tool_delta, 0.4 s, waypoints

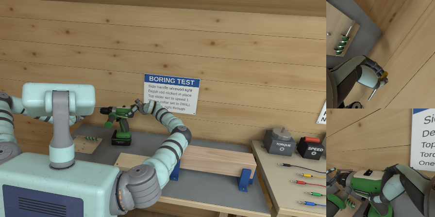R -180 559 1083, -83 55 0, 0 0 100, 53, tips 14 7 104, 19 73 105, 4 73 106. L -435 556 1122, 28 -41 87, -2 -91 -42, 8, tips 13 -31 103, 17 -51 104, 3 -52 104. Base. Camera 776, 2 43 90, 100 -5 0

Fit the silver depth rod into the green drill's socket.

R499501500500500500485t500536491i499477497m500488498 L476500505500494499492t501492497i500506498m500502499 B500500500
